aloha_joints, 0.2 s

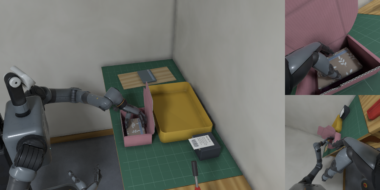R joints -34 23 44 123 -51 91 -143, 266 -305 935, -10 98 16, 95 15 -29, 96, tips 17 -13 122, 29 106 123, 6 107 125, -18 107 121. L joints 46 40 -42 115 40 -81 60, 591 31 815, -2 -21 -98, -99 15 -2, 81, tips 17 -2 125, 28 -94 127, 6 -104 124, -18 -105 121. Torso joints 453. Base. Camera 266 -1124 1912, 25 77 -59, 95 -31 0
[0.810, 0.699, -0.734, 2.006, 0.690, -1.413, 1.053, 0.84, 0.017, -0.002, 0.125, 0.028, -0.094, 0.127, 0.006, -0.104, 0.124, -0.018, -0.105, 0.121, -0.588, 0.395, 0.774, 2.147, -0.884, 1.581, -2.491, 1.00, 0.017, -0.013, 0.122, 0.029, 0.106, 0.123, 0.006, 0.107, 0.125, -0.018, 0.107, 0.121, 0.453, 0.000, 0.000, 0.000]

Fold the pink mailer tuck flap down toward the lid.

[0.809, 0.699, -0.734, 2.006, 0.690, -1.413, 1.054, 1.00, 0.017, 0.011, 0.123, 0.028, -0.105, 0.124, 0.006, -0.105, 0.125, -0.018, -0.106, 0.121, -0.588, 0.395, 0.774, 2.147, -0.884, 1.581, -2.491, 1.00, 0.017, -0.013, 0.122, 0.029, 0.106, 0.124, 0.006, 0.107, 0.125, -0.018, 0.107, 0.121, 0.453, 0.000, 0.000, 0.000]
